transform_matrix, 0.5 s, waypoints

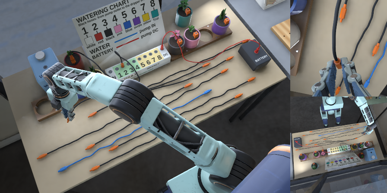R 532 393 139, -10 16 -98, -83 -56 -1, 13. Base. Camera 47 268 1200, 36 -18 -92, -45 -89 -1
matrix: 0.552 -0.828 -0.100 0.532 -0.812 -0.561 0.164 0.393 -0.192 -0.009 -0.981 0.139; gripper: 0.013
base: 0.000 0.000 0.000

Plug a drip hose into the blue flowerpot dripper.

matrix: 0.873 -0.272 0.404 0.532 -0.248 -0.962 -0.111 0.358 0.419 -0.003 -0.908 0.194; gripper: 0.000
